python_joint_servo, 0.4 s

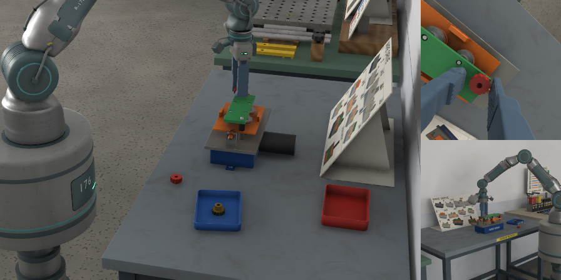R joints -39 34 94 0 52 15, 486 365 147, 0 -1 -100, -41 91 -1, 40. Torso joints 208. Base. Camera 867 -1450 941, -22 86 -46, 97 25 2
arm.servo_j([-0.679, 0.601, 1.634, -0.009, 0.907, 0.263])
arm.gripper.move(0.040)
torso.move(0.208)
base.move(0.000, 0.000, 0.000)

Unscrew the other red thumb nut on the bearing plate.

arm.servo_j([-0.658, 0.623, 1.596, 0.000, 0.919, 1.220])
